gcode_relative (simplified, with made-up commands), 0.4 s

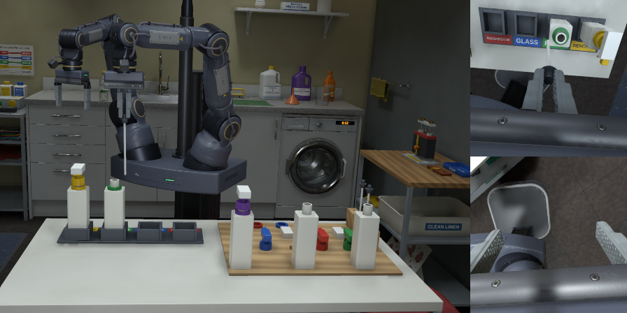R 307 -260 356, 0 0 -100, 0 -100 0, 110. L 515 99 385, 0 1 -100, 49 -87 -1, 10. Base. Camera 1868 1034 635, -90 -38 -22, -40 91 5

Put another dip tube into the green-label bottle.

T2 G91 G1 X15.9 Y-21.2 Z-0.1 A0.0 B0.0 C0.0 S0.0
